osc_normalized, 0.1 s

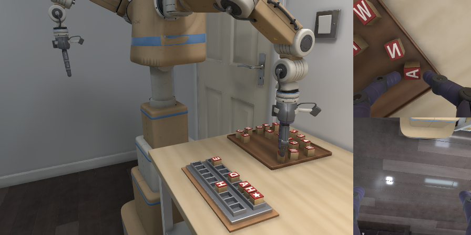R 388 -129 251, 0 0 -100, 0 100 0, 126, tips 0 -74 146, 0 74 147. L -146 593 47, 0 0 -100, 68 74 0, 30, tips 0 23 145, 0 -23 147. Base. Camera 411 1083 395, -38 -86 -33, -91 42 -5

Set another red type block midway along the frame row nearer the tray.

[0.000, 0.000, 0.000, 0.000, 0.000, 0.000, -1.00, 0.000, 0.000, 0.000, 0.000, 0.000, 0.000, 0.002, -0.004, -0.028, 0.000, 0.000, 0.000, 0.63, 0.000, -0.026, 0.006, 0.000, 0.037, 0.000, 0.000, 0.000, 0.000]
